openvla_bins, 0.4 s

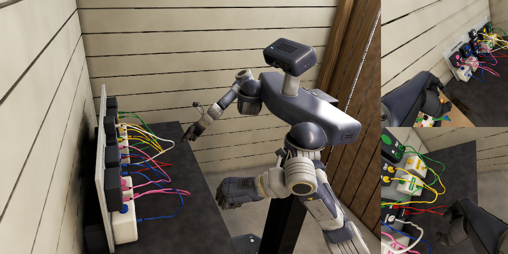R -40 71 1463, -64 73 -23, -23 9 97, 24, tips 15 19 125, 15 74 126, 6 44 74, -10 41 65, -21 39 59. L 106 216 768, -20 72 67, 95 31 -5, 12, tips 15 -28 124, 16 -66 125, 6 -44 75, -10 -40 66, -21 -39 59. Base. Camera 1014, 2 -86 -51

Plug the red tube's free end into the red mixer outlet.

128 124 126 128 128 128 65 128 128 128 128 128 128 128 128 128 128 128 128 128 128 128 128 124 126 128 128 128 33 128 128 128 128 128 128 128 128 128 128 128 128 128 128 128 128 128 128
